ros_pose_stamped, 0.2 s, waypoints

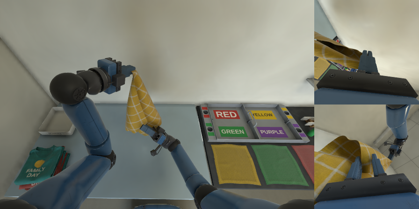R 481 73 364, 16 75 64, -75 -33 57, 31. L 532 96 665, 80 -50 -34, 29 -18 94, 2. Base. Head 0 50. Camera 107 0 976, 64 0 -77, 0 -100 0
right_pose: {position: {x: 0.4808, y: 0.0734, z: 0.3636}, orientation: {x: -0.107, y: 0.409, z: 0.809, w: 0.408}}
right_gripper: {position: 0.0310}
left_pose: {position: {x: 0.5316, y: 0.0958, z: 0.6651}, orientation: {x: 0.715, y: 0.398, z: 0.278, w: 0.503}}
left_gripper: {position: 0.0018}
base: {forward: 0.0000, left: 0.0000, turn_left: 0.000}
head: {pan: 0.000, tilt: 0.871}

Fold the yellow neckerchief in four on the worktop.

right_pose: {position: {x: 0.4848, y: 0.0754, z: 0.3596}, orientation: {x: -0.108, y: 0.408, z: 0.809, w: 0.409}}
right_gripper: {position: 0.0168}
left_pose: {position: {x: 0.5313, y: 0.0965, z: 0.6654}, orientation: {x: 0.716, y: 0.397, z: 0.276, w: 0.503}}
left_gripper: {position: 0.0000}
base: {forward: -0.0002, left: 0.0000, turn_left: 0.000}
head: {pan: 0.000, tilt: 0.873}
